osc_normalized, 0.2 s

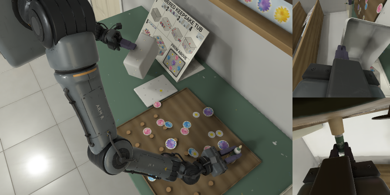R 389 -612 87, 95 -32 -5, 32 95 0, 21. L 385 -2 221, 35 -94 -5, 25 14 -96, 2. Base. Camera -89 -654 923, 38 45 -81, 76 -66 -1

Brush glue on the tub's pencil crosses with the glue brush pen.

[0.000, 0.000, 0.000, 0.000, 0.000, 0.000, 1.00, 0.000, 0.000, 0.000, 0.000, 0.000, 0.000, 0.99, 0.000, 0.000, 0.000]
